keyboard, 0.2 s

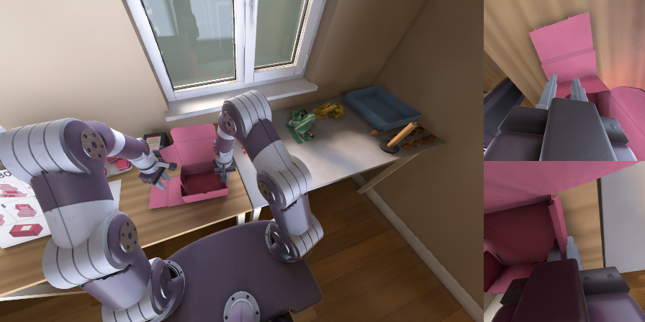R -82 684 402, -5 100 0, 97 5 22, 13. L -337 619 334, 1 100 0, 23 -1 97, 31. Base. Camera 1514, 0 81 59, 100 0 0

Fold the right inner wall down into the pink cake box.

R> x7 L> a27 f7 s6 e14 x5
